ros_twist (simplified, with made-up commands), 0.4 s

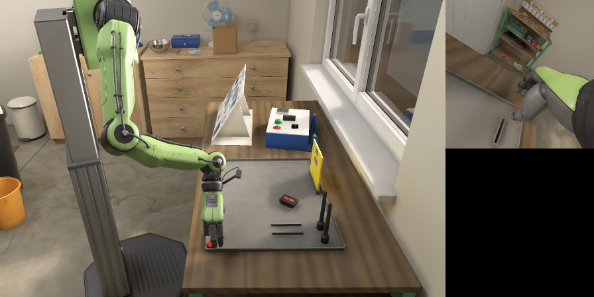R 223 -519 57, -1 -8 -100, -42 -90 7, 41, tips 15 19 124, 24 74 125, 6 75 125, -10 41 66. Base. Camera -52 -1287 825, 31 81 -49, 93 -37 -2

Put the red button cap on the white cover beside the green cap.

twist: {linear: {x: -0.032, y: 0.036, z: -0.033}, angular: {x: 0.09, y: 0.00, z: 0.10}}
gripper: {position: 0.041}
thumb: {thumb_x: 0.000, thumb_y: 0.000, thumb_z: 0.000}
index: {index_x: 0.000, index_y: 0.000, index_z: 0.000}
middle: {middle_x: 0.000, middle_y: 0.000, middle_z: 0.000}
ring: {ring_x: 0.000, ring_y: 0.000, ring_z: 0.000}
cmd_vel: {linear: {x: 0.000, y: 0.000}, angular: {z: 0.000}}
